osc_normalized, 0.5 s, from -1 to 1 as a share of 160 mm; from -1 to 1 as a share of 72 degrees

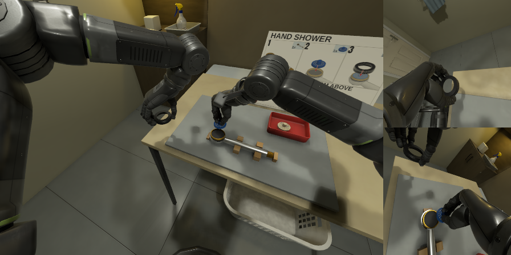R 550 27 82, 0 0 -100, 73 69 0, 4, tips 14 35 124, 22 54 126, 4 54 125, -13 47 121, -28 50 110. L 503 216 109, 0 0 -100, 32 -95 0, 52, tips 14 -13 124, 22 -81 125, 4 -80 125, -12 -73 122, -27 -75 109. Base. Camera 173 21 429, 67 19 -72, 23 -97 -4

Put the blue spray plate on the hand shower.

[-0.136, 0.005, -0.055, 0.000, -0.003, 0.024, 1.00, 0.000, 0.000, 0.000, 0.000, 0.000, 0.000, 0.000, 0.000, 0.000, 0.000, 0.000, 0.000, 0.000, 0.000, 0.000, 0.002, 0.000, -0.001, 0.000, 0.000, 0.000, 0.21, 0.000, 0.000, 0.000, 0.000, 0.000, 0.000, 0.000, 0.000, 0.000, 0.000, 0.000, 0.000, 0.000, 0.000, 0.000, 0.000, 0.000, 0.000]
